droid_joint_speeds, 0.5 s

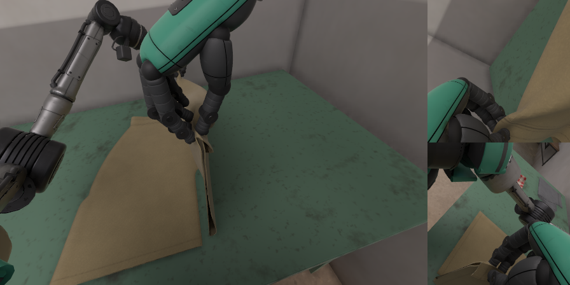R joints 103 10 -58 97 115 -90 -29, 336 106 1064, 0 0 -100, -55 83 0, 0, tips 16 42 123, 22 57 125, 5 58 125, -13 52 122, -28 53 110. L joints 73 44 -25 72 77 -76 -52, 688 323 954, 34 2 -94, -54 82 -18, 0, tips 16 -41 123, 21 -57 125, 4 -56 126, -12 -51 122, -28 -53 109. Torso joints 160. Base. Head 18 32. Camera 188 28 1202, 66 26 -70, 30 -95 -7

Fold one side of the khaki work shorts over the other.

[0.00, 0.00, 0.00, 0.00, 0.00, 0.00, 0.00, 1.00, 0.000, 0.000, 0.000, 0.000, 0.000, 0.000, 0.000, 0.000, 0.000, 0.000, 0.000, 0.000, 0.000, 0.000, 0.000, 0.00, 0.00, 0.00, 0.00, 0.00, 0.00, 0.00, 1.00, 0.000, 0.000, 0.000, 0.000, 0.000, 0.000, 0.000, 0.000, 0.000, 0.000, 0.000, 0.000, 0.000, 0.000, 0.000, 0.000, 0.000, 0.000, 0.000, 0.00, 0.00]
